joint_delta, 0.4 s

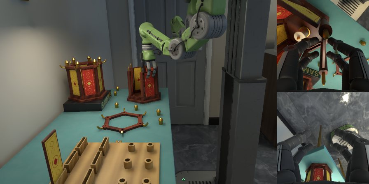R joints 80 -12 68 56 123 144 -112, 152 -616 191, 0 0 -100, -90 43 0, 51, tips 18 -33 147, 18 33 147, -18 32 146, -18 -32 146. L joints -54 4 40 67 123 145 116, 344 -171 159, 0 0 -100, -49 87 0, 18, tips 18 17 146, 18 -17 146, -18 -16 146, -18 17 146. Torso joints 820. Base. Camera 264 1043 455, 12 -94 -31, -99 -10 -6

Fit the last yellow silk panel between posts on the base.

Rt500499500i500500500m500500500r500500500 L500487565477447565447502t500500500i500499500m500499500r500501500 B500500500
